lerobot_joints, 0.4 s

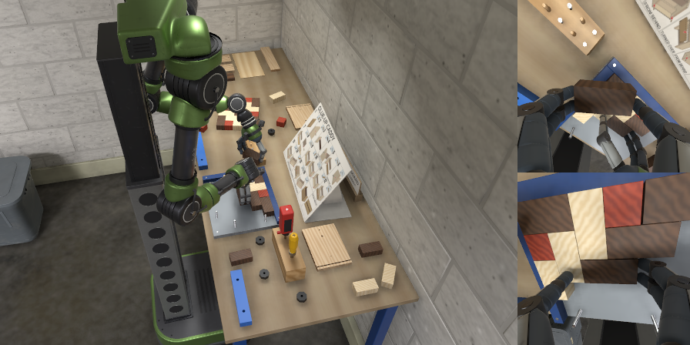R joints -40 -25 103 47 -52 109, 231 13 58, 0 16 -99, 0 -99 -16, 90, tips 0 -53 145, 12 54 147, -12 54 146. L joints -11 -32 122 29 -61 131, 299 129 137, 0 -1 -100, 61 -79 1, 75, tips 0 47 145, 12 -46 147, -12 -45 147. Torso joints 841. Base. Camera 10 -1201 1345, 17 70 -69, 97 -23 0
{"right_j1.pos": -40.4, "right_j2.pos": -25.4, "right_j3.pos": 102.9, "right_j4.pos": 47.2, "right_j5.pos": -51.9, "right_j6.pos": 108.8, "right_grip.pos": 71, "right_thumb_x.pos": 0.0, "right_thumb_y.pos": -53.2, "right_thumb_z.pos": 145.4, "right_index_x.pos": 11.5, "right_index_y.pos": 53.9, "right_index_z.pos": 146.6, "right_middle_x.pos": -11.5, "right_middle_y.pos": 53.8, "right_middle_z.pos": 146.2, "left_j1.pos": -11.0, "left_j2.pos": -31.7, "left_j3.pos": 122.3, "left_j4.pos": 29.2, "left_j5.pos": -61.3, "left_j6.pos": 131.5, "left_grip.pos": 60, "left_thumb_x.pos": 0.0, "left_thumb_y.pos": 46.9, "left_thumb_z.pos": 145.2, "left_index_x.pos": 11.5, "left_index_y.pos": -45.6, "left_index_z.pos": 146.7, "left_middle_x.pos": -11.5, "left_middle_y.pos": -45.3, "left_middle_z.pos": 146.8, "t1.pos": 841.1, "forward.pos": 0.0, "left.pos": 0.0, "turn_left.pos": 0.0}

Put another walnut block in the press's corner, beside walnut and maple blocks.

{"right_j1.pos": -32.4, "right_j2.pos": -28.1, "right_j3.pos": 110.7, "right_j4.pos": 45.6, "right_j5.pos": -60.2, "right_j6.pos": 108.0, "right_grip.pos": 70, "right_thumb_x.pos": 0.0, "right_thumb_y.pos": -53.9, "right_thumb_z.pos": 145.4, "right_index_x.pos": 11.5, "right_index_y.pos": 51.9, "right_index_z.pos": 146.8, "right_middle_x.pos": -11.5, "right_middle_y.pos": 52.0, "right_middle_z.pos": 146.8, "left_j1.pos": -12.7, "left_j2.pos": -31.9, "left_j3.pos": 121.4, "left_j4.pos": 29.7, "left_j5.pos": -60.6, "left_j6.pos": 130.4, "left_grip.pos": 48, "left_thumb_x.pos": 0.0, "left_thumb_y.pos": 38.1, "left_thumb_z.pos": 145.2, "left_index_x.pos": 11.5, "left_index_y.pos": -39.3, "left_index_z.pos": 146.6, "left_middle_x.pos": -11.5, "left_middle_y.pos": -39.1, "left_middle_z.pos": 146.7, "t1.pos": 841.1, "forward.pos": -0.1, "left.pos": 0.0, "turn_left.pos": 0.0}
